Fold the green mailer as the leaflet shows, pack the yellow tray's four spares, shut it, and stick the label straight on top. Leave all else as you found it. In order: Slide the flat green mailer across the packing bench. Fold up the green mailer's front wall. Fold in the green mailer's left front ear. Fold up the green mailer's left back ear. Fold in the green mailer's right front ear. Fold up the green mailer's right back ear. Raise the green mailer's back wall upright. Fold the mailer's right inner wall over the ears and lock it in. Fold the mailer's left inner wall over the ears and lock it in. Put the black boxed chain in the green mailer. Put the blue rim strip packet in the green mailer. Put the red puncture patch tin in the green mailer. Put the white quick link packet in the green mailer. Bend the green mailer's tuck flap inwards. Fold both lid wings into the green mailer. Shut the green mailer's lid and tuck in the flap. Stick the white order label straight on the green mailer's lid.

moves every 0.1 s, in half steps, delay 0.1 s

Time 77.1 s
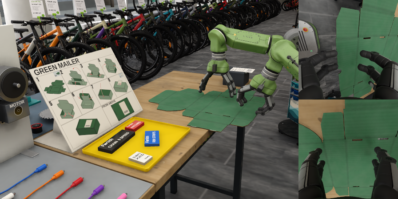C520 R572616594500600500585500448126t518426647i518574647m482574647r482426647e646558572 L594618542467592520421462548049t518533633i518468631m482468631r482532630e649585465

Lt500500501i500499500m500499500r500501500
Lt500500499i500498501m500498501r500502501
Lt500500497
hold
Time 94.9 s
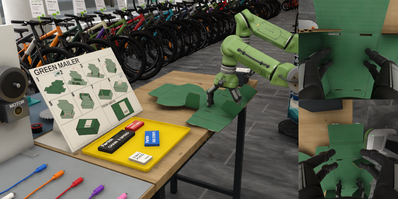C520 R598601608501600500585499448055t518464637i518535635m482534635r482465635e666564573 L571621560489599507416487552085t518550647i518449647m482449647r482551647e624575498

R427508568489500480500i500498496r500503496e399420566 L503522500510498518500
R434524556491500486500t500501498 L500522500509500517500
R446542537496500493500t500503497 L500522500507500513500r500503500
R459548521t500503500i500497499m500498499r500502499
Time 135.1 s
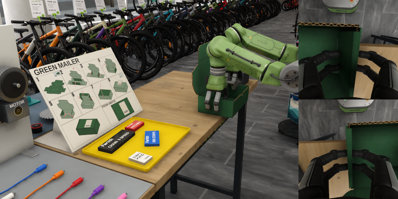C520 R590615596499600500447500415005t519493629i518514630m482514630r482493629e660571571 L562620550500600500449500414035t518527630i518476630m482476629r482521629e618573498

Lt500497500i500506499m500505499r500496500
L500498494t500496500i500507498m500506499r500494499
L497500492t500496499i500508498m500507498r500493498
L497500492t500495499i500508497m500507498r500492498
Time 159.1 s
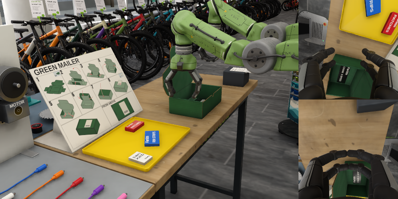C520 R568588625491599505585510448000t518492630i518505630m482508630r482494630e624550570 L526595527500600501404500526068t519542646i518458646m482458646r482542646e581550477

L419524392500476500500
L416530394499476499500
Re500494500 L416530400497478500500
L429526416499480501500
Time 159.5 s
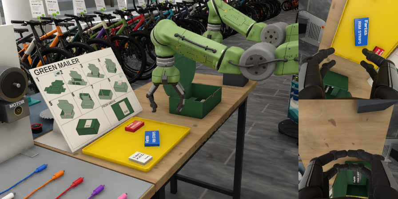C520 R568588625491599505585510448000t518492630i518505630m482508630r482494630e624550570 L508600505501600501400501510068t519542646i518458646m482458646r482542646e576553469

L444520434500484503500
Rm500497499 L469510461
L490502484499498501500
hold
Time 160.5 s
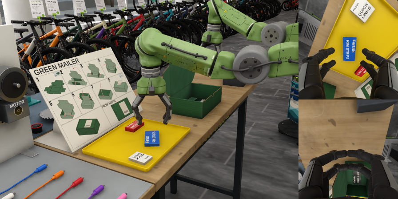C520 R568588625491599505585510448000t518492630i518505630m482507630r482494630e625550569 L498604493500600500400500501068t519542646i518458646m482458646r482542646e569554466

Rt500502500 L497534506
L496550507
L497554506
L497552503
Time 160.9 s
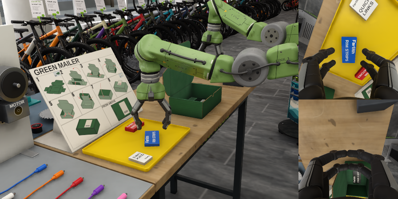C520 R568588625491599505585510448000t518492630i518505630m482507630r482494630e625550569 L497611494501600500400501501068t519542646i518458646m482458646r482542646e569556466

L500546500500498503500
Ri500498499 L503532500
hold
hold
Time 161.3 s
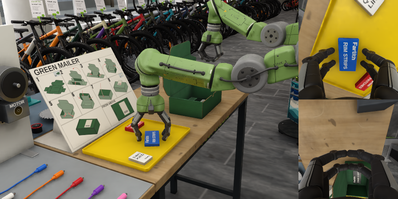C520 R567588625491599505585510448000t518492630i518505630m482507630r482494630e625550569 L497620495500600500400500500068t519542646i518458646m482458646r482542646e569561466

Rt500501499 L501498499
Lt500494500i500506500m500506500r500494500
Lt500489500i500511500m500511500r500489500
Lt500488500i500512500m500512500r500488500
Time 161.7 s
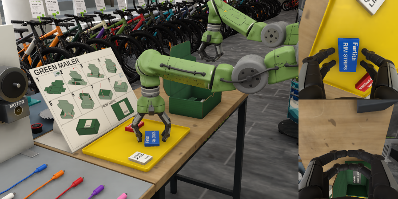C520 R568588625491599505585510448000t518492630i518505630m482507630r482494630e625550569 L497621495499600500400499500061t519538646i518461646m482461646r482539646e569561466

Lt500498500i500503500m500503500r500497500
Lt500495499i500509499m500508499r500492499
Lt500490498i500514497m500514497r500486497
Lt500488497i500517496m500517496r500483496
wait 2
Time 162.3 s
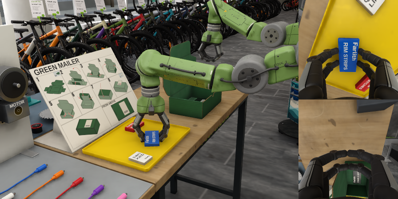C520 R568588625491599505585510448000t518492630i518505630m482507630r482494630e625550569 L497621495499600500400499500044t519530646i518470646m482470646r482530646e569561466

hold
L501464499
L504430501500502500500
L516414513500506500500
L533416530500514500500
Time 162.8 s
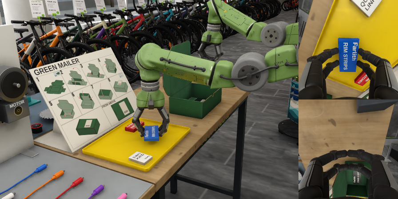C520 R567588625491599505585510448000t518492630i518505630m482507630r482494630e625550569 L497614495499600500400499500044t519530646i518470646m482470646r482530646e569558466

L558432560499530499500
L583454587499544499500
L597468601499550499500
L597472607501548499500
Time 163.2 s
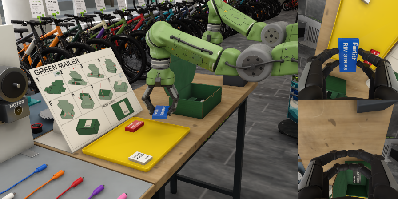C520 R568588625491599505585510448000t518492630i518505630m482507630r482494630e625550569 L508600507499600500402499520044t519530646i518470646m482470646r482530646e575553470

L593478611501540499500
L587484614501528499500
L581492620500516497500
Re499502501 L576498623e503482565
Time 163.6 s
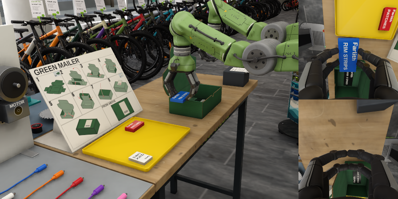C520 R568588625491599505585510448000t518492630i518505630m482507630r482494630e625550569 L527595530499600500412499548044t519530646i518470646m482470646r482530646e581551477

L573500625
L570502623
L560502607
L547500586
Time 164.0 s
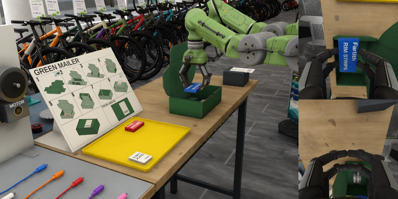C520 R568588625491599505585510448000t518492630i518505630m482507630r482494630e625550569 L543595557500600499413501550044t519530646i518470646m482470646r482530646e582548492

L529498551
L511498517
L503500500
hold
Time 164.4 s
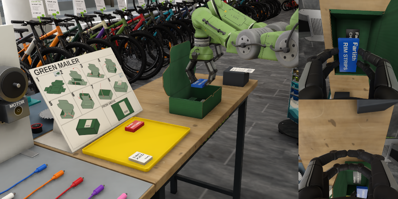C520 R568588625491599505585510448000t518492630i518505630m482507630r482494630e625550569 L549596569500600499413500550044t519530646i518470646m482470646r482530646e582546501

L500498497
hold
L499504499
L484526504
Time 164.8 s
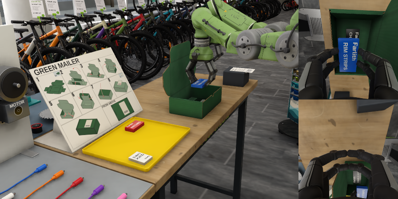C520 R568588625491599505585510448000t518492630i518505630m482507630r482494630e625550569 L549596569500600500413500550044t519530646i518470646m482470646r482530646e582546501

L472554509
Rm500499499 L477576506
L492586500
L500572497
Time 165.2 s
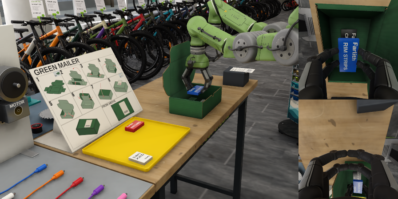C520 R568588625491599505585510448000t518492630i518505630m482507630r482494630e625550569 L545606571500600499413501550044t519530646i518470646m482470646r482530646e580549503

Rm500498499 L503550497t500493498i500512497m500512497r500489497
L503524497t500498499i500504499m500504499r500496499
L503510497t500501500i500499500m500499500r500501500
L500500497501500501500t500501500m500499500r500501500
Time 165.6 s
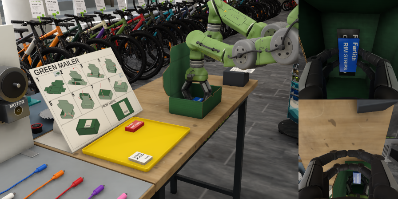C520 R568588625491599505585510448000t518492630i518505630m482508630r482494630e625550569 L545618571500600499413500550045t519531646i518469646m482469646r482531646e580554502

hold
Lt500501500i500499500m500499500r500501500
Lt500504500i500495500m500496500r500505500
Lt500505500i500495500m500495500r500505500
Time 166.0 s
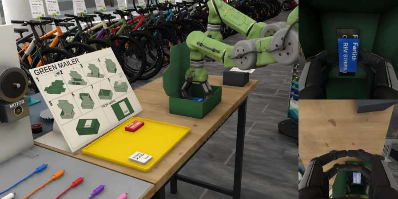C520 R568588625491599505585510448000t518492630i518505630m482508630r482494630e625550569 L545618571500600500413500550049t519533646i518467646m482467646r482533646e580554502

hold
Lm500498500
hold
L501490499
Rm500497499 L501464499
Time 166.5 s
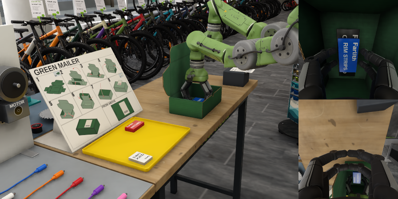C520 R568588625491599505585510448000t518492630i518505630m482508630r482494630e625550569 L545618571500600500413500550058t519537646i518463646m482463646r482537646e580554502

L501432496
L500410492
L494404480
L477428444t500496500i500506500m500506500r500494500
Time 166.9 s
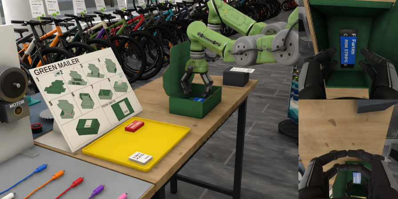C520 R568588625491599505585510448000t518492630i518505630m482507630r482494630e625550569 L545606571499600500413499550058t519537646i518463646m482463646r482537646e581551502

L461462403t500499500i500501500m500501500r500499500
Rm500498499 L451484381t500497500i500505500m500505500r500495500
L447490377t500501500i500498500m500498500r500502500
L444496377
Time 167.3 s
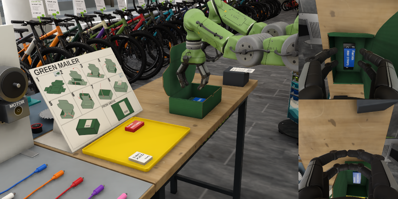C520 R568588625491599505585510448000t518492630i518505630m482507630r482494630e625550569 L538595554499600501413499550053t519535646i518466646m482466646r482534646e580550490

L439500383497498500500i500498500
L422506397
L405512417
L388520440
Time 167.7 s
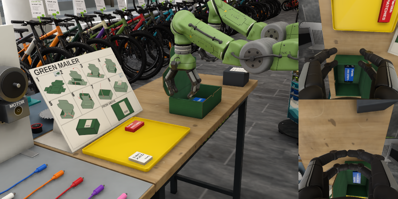C520 R568588625491599505585510448000t518492630i518505630m482507630r482494630e625550569 L524595531500600501413499549055t519536646i518464646m482464646r482536646e579551478

L378524461
L374524474
Re499502501 L378524481e411466519
L395520484
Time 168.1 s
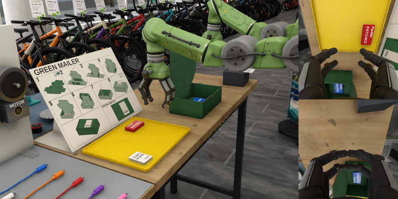C520 R567588625491599505585510448000t518492630i518505630m482507630r482494630e625550569 L499600521501600500413501549055t519536646i518464646m482464646r482536646e563548480

L421514486
L453508490
L483502494
hold
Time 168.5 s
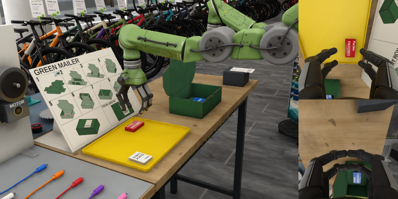C520 R567588625491599505585510448000t518492630i518505630m482507630r482494630e625550569 L481604519501600499413501549055t519536646i518464646m482464646r482536646e550542482

L501498499501498501500
hold
hold
hold
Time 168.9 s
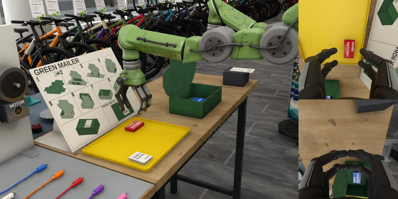C520 R568588625491599505585510448000t518492630i518505630m482507630r482494630e625550569 L481604519500600500412500548055t519536646i518464646m482464646r482536646e549542482

hold
L504522501
L506546503500502500500
L504554501
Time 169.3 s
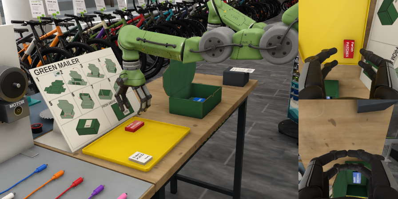C520 R568588625491599505585510448000t518492630i518505630m482507630r482494630e625550569 L481606519500600500412500548055t519536646i518464646m482464646r482536646e549543482

L503550500
L504546499
L504540499
L501522499
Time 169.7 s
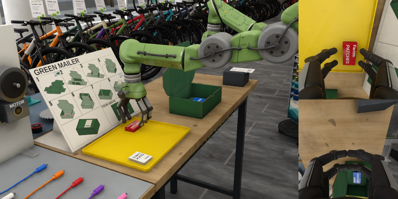C520 R567588625491599505585510448000t518492630i518505630m482507630r482494630e625550569 L481617520500600500413500549055t519536646i518464646m482464646r482536646e549547483

hold
hold
Lt500498500i500503500m500503500r500497500
Lt500492500i500508500m500508500r500492500
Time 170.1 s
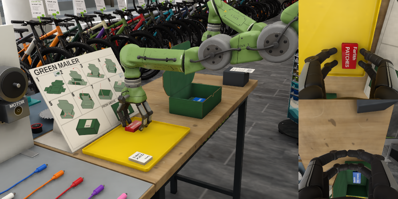C520 R568588625491599505585510448000t518492630i518505630m482507630r482494630e625550569 L481620520500600500413500549055t519536646i518464646m482464646r482536646e549548483

Lt500489500i500512500m500512500r500488500
Lt500496500i500503500m500504500r500497500
Lt500496500i500507499m500507499r500493499
Lt500492498i500513497m500512497r500488497
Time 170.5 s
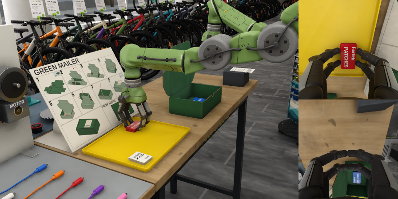C520 R568588625491599505585510448000t518492630i518505630m482507630r482494630e625550569 L481620520500600500413500549039t519528646i518472647m482473646r482528646e549548483

Lt500489497i500517495m500517495r500483495
hold
Lm500514496
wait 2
L503464497
L507430499
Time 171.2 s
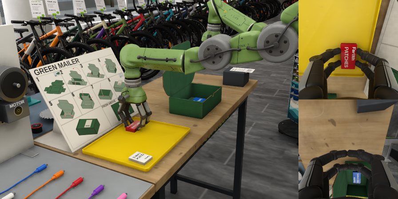C520 R568588625491599505585510448000t518492630i518505630m482507630r482494630e625550569 L481620520500600500413500549035t519526646i518475646m482475646r482526646e549548483

Rt500502499 L521412501
L547416504
L586434509
L622456513
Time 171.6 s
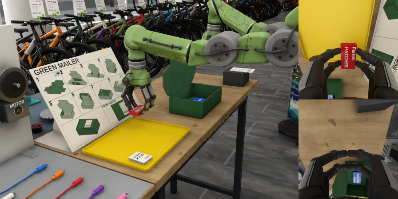C520 R567588625491599505585510448000t518492630i518505630m482507630r482494630e625550569 L488603520499600500413499549035t519526646i518475646m482475646r482526646e554545481

L642468519499502499500
L642472527
Rm500499499 L633478547
Rt500501499 L623484569
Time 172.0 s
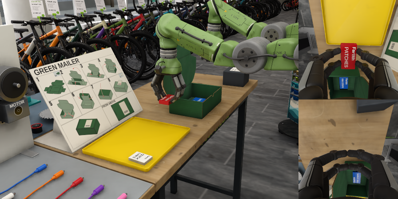C520 R568588625491599505585510448000t518492630i518505630m482507630r482494630e625550569 L516596525498600500413498550035t519526646i518475646m482475646r482526646e574550477

L608492593
Rm500498499 L591498610
Re499502501 L581500620e507484566
L577500621
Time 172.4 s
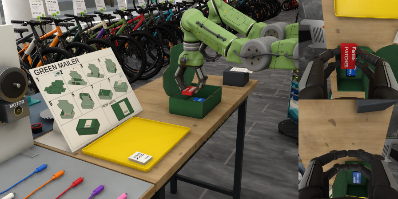C520 R568588625491599505585510448000t518492630i518505630m482508630r482494630e624550570 L537595546499600499413499550035t519526646i518475646m482475646r482526646e582550483

L566498607
L553498583
L531498548
L514498517
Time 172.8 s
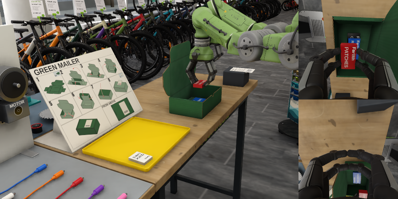C520 R568588625491599505585510448000t518492630i518505630m482508630r482494630e624550569 L550595567499600499413500550035t519526646i518475646m482475646r482526646e583547498

L504498501
hold
hold
hold
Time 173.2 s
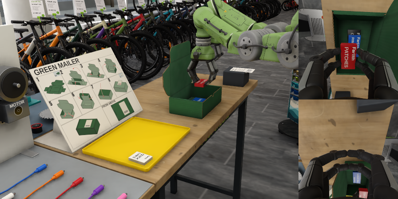C520 R568588625491599505585510448000t518492630i518505630m482508630r482494630e624550569 L551595568500600500413500550035t519526646i518475646m482475646r482526646e583547499

Re499494501 L486524506
Rm500497499 L473550513
L479568510501500499500
L490572501
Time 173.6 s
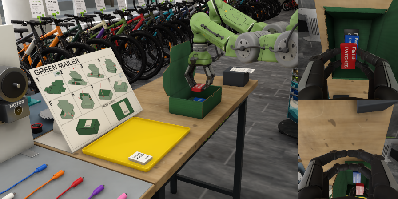C520 R568588625491599505585510448000t518492630i518505630m482507630r482494630e625550569 L547602570500600499413500550035t519526646i518475646m482475646r482526646e582548501

L499562496
L501544496t500493498i500511497m500511497r500488497
L503522497t500498499i500504499m500504499r500496499
Rm500498499 L503508497t500501500i500499500m500499500r500501500
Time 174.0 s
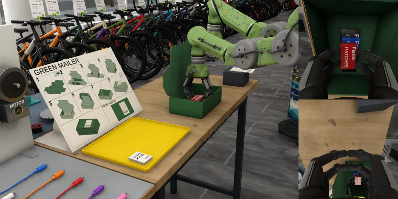C520 R568588625491599505585510448000t518492630i518505630m482507630r482494630e625550569 L547614570500600500413501550035t519526646i518475646m482475646r482526646e581554501

L500498497t500501500i500499500m500499500r500501500
Lt500502500i500498500m500498500r500501500
Lt500502500i500498500m500498500r500502500
Lt500503500i500497500m500497500r500503500
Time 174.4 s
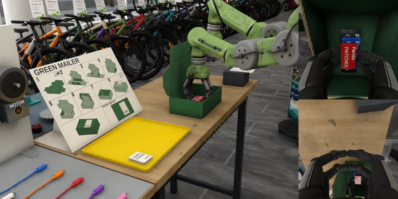C520 R568588625491599505585510448000t518492630i518505630m482507630r482494630e625550569 L547614570500600500413500550040t519529646i518473646m482473646r482528646e581554501

Lt500502500i500497500m500497500
Li500497500m500497500r500502500
L501492499t500501500
L501462499
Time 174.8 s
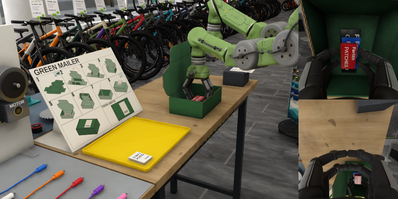C520 R568588625491599505585510448000t518492630i518505630m482507630r482494630e625550569 L547614570500600500413500550045t519531646i518469646m482469646r482531646e581554501

L499428493t500503500i500496500m500496500r500504500
L490414470t500509500i500491500m500491500r500509500
L477418444500502500500t500514500i500486500m500486500r500514500
L461446408
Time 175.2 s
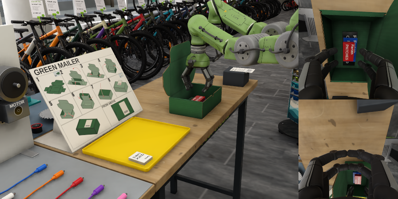C520 R568588625491599505585510448000t518492630i518505630m482507630r482494630e625550569 L545600567500600501413499550058t519537646i518463646m482463646r482537646e581550500

L447478380499504499500m500493500r500507500
L441494366497504500500
L440496365
Rt500502499 L437500367497502500500
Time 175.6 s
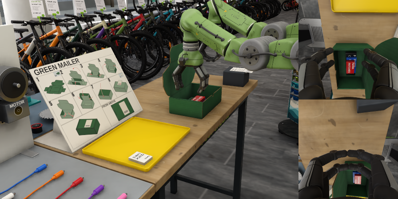C520 R568588625491599505585510448000t518492630i518505630m482507630r482494630e625550569 L534595542499600501415499552075t519546646i518455646m482454646r482546646e581550485

L436504369497504500500
L434508370
L433514372497502500500
L429518373
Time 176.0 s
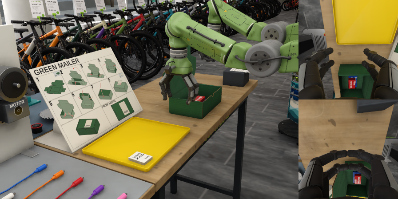C520 R568588625491599505585510448000t518492630i518505630m482507630r482494630e625550569 L520596515500600501416499554075t519546646i518454646m482454646r482546646e581551471

L429520373497504500500
L429520373499504501500
L429520373
L427520375499502501500
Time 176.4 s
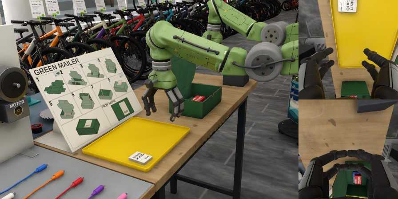C520 R568588625491599505585510448000t518492630i518505630m482507630r482494630e625550569 L505600489500600501417500556075t519546646i518454646m482454646r482546646e577552464

L430520377
L439518389499502501500
L449514407
L469508444
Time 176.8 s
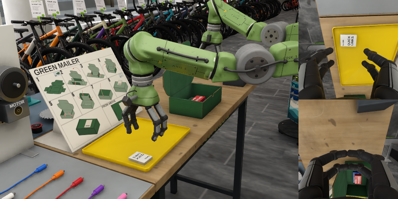C520 R567588625491599505585510448000t518492630i518505630m482507630r482494630e625550569 L491604465501600501418500557075t519546646i518454646m482454646r482546646e568551457

L490502476
L500500494
hold
hold
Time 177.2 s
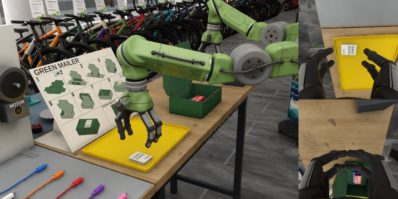C520 R568588625491599505585510448000t518492630i518505630m482507630r482494630e625550569 L488605460500600500418500557075t519546646i518454646m482454646r482546646e564551455

hold
Rt500501499
hold
L503498500
L504498501
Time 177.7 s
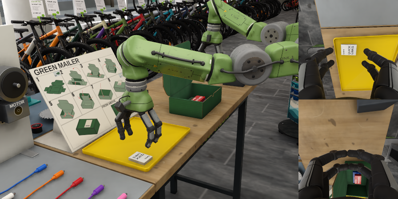C520 R567588625491599505585510448000t518492630i518505630m482507630r482494630e625550569 L487605460500600500418500557075t519546646i518454646m482454646r482546646e564551455

hold
hold
hold
L503522503t500501500i500499500m500499500r500501500
L504546507
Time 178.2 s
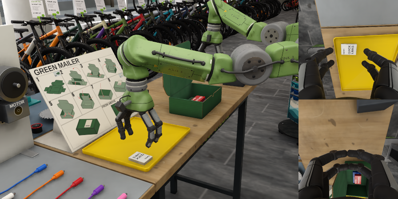C520 R568588625491599505585510448000t518492630i518505630m482507630r482494630e625550569 L488605460500600500418500557075t519546646i518454646m482454646r482546646e565551455

L504554507
L503550506
L504546501
L503540500
